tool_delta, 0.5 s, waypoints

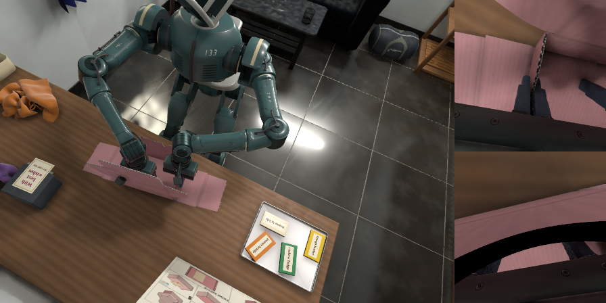R -217 960 406, 0 100 -1, -96 0 27, 78. L -77 931 377, -7 97 -22, -96 0 28, 3. Base. Camera 974, 10 87 49, 99 -11 0

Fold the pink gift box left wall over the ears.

R501501475500499501483 L500500511500498501501 B500500500
